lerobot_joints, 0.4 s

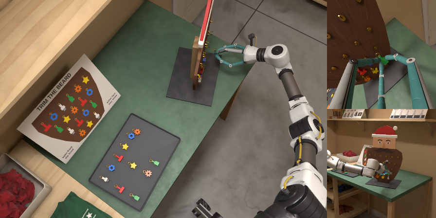R joints 21 52 -3 41 -65 59 -108, 662 -603 138, 80 38 -46, -25 -48 -84, 11, tips 0 -7 198, 17 9 199, -8 5 198. Torso joints 500. Base. Camera 195 87 1415, 31 -23 -93, -66 -75 -3
{"j1.pos": 21.3, "j2.pos": 51.8, "j3.pos": -2.9, "j4.pos": 41.5, "j5.pos": -64.7, "j6.pos": 58.7, "j7.pos": -107.7, "grip.pos": 6, "thumb_x.pos": 0.0, "thumb_y.pos": -7.0, "thumb_z.pos": 197.7, "index_x.pos": 17.0, "index_y.pos": 9.3, "index_z.pos": 199.3, "middle_x.pos": -7.9, "middle_y.pos": 5.0, "middle_z.pos": 198.1, "t1.pos": 499.7, "forward.pos": 0.0, "left.pos": 0.0, "turn_left.pos": 0.0}

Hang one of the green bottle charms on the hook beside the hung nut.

{"j1.pos": 21.5, "j2.pos": 51.2, "j3.pos": -2.4, "j4.pos": 41.3, "j5.pos": -64.5, "j6.pos": 57.2, "j7.pos": -108.5, "grip.pos": 0, "thumb_x.pos": 1.0, "thumb_y.pos": -3.7, "thumb_z.pos": 196.5, "index_x.pos": 2.8, "index_y.pos": 0.7, "index_z.pos": 194.1, "middle_x.pos": -1.6, "middle_y.pos": 6.8, "middle_z.pos": 196.8, "t1.pos": 499.7, "forward.pos": 0.1, "left.pos": -0.1, "turn_left.pos": 0.0}
